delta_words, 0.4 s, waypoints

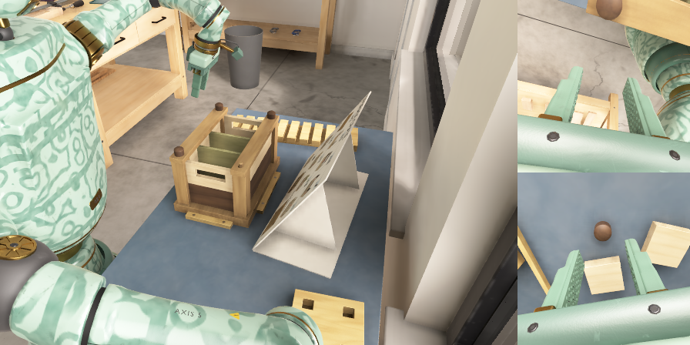R 27 601 204, 0 100 0, -31 0 -95, 44. L -170 448 995, -25 97 7, -25 0 -97, 44. Base. Camera 682, 0 60 80, 100 0 0

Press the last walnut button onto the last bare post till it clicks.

R right 1 down 43 away 1 L right 0 tipaway 0 B500500500
